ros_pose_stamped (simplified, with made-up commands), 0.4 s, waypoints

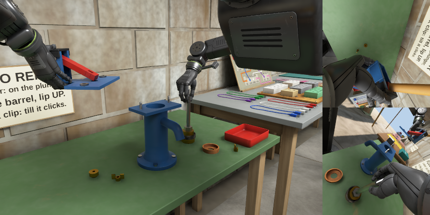R 545 -141 179, 1 -1 -100, -27 96 -1, 15, tips 14 27 104, 21 54 105, 5 54 105, -8 34 49, -18 34 44. L 518 334 348, 75 -66 -7, 12 3 99, 81, tips 13 10 103, 19 -95 102, 4 -94 105, -9 -96 100, -24 -82 89. Base. Camera -193 462 414, 81 -52 -27, -55 -84 -2
right_pose: {position: {x: 0.5455, y: -0.1412, z: 0.1791}, orientation: {x: -0.136, y: 0.991, z: -0.004, w: 0.002}}
right_gripper: {position: 0.0146}
right_thumb: {thumb_x: 0.0142, thumb_y: 0.0265, thumb_z: 0.1041}
right_index: {index_x: 0.0207, index_y: 0.0538, index_z: 0.1046}
right_middle: {middle_x: 0.0054, middle_y: 0.0536, middle_z: 0.1045}
right_ring: {ring_x: -0.0082, ring_y: 0.0337, ring_z: 0.0485}
right_little: {little_x: -0.0178, little_y: 0.0336, little_z: 0.0439}
left_pose: {position: {x: 0.5176, y: 0.3341, z: 0.3484}, orientation: {x: 0.649, y: 0.335, z: 0.247, w: 0.636}}
left_gripper: {position: 0.0806}
left_thumb: {thumb_x: 0.0132, thumb_y: 0.0099, thumb_z: 0.1029}
left_index: {index_x: 0.0189, index_y: -0.0950, index_z: 0.1018}
left_middle: {middle_x: 0.0038, middle_y: -0.0939, middle_z: 0.1052}
left_ring: {ring_x: -0.0093, ring_y: -0.0962, ring_z: 0.1000}
left_little: {little_x: -0.0239, little_y: -0.0822, little_z: 0.0888}
base: {forward: 0.0000, left: 0.0000, turn_left: 0.000}

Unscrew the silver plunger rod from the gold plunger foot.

right_pose: {position: {x: 0.5431, y: -0.1431, z: 0.1796}, orientation: {x: 0.316, y: 0.949, z: -0.003, w: 0.001}}
right_gripper: {position: 0.0164}
right_thumb: {thumb_x: 0.0143, thumb_y: 0.0247, thumb_z: 0.1034}
right_index: {index_x: 0.0207, index_y: 0.0537, index_z: 0.1045}
right_middle: {middle_x: 0.0053, middle_y: 0.0541, middle_z: 0.1045}
right_ring: {ring_x: -0.0083, ring_y: 0.0339, ring_z: 0.0488}
right_little: {little_x: -0.0174, little_y: 0.0335, little_z: 0.0444}
left_pose: {position: {x: 0.5155, y: 0.3323, z: 0.3524}, orientation: {x: 0.644, y: 0.341, z: 0.241, w: 0.641}}
left_gripper: {position: 0.0771}
left_thumb: {thumb_x: 0.0165, thumb_y: -0.0331, thumb_z: 0.1029}
left_index: {index_x: 0.0161, index_y: -0.0476, index_z: 0.1060}
left_middle: {middle_x: 0.0043, middle_y: -0.0619, middle_z: 0.1049}
left_ring: {ring_x: -0.0097, ring_y: -0.0737, ring_z: 0.1048}
base: {forward: 0.0001, left: -0.0001, turn_left: 0.000}
